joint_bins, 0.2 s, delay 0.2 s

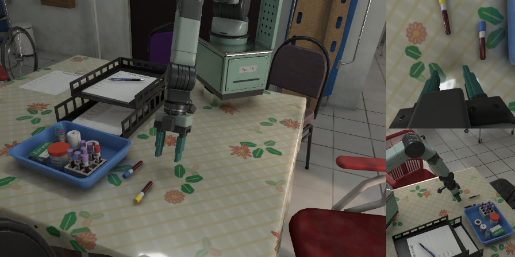R joints -42 60 6 94 -37 8 34, 405 388 795, 23 23 -95, 71 -70 0, 50. Camera 663 1093 1316, -37 -78 -50, -92 40 5

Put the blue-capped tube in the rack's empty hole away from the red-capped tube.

137 131 132 118 129 135 124 135
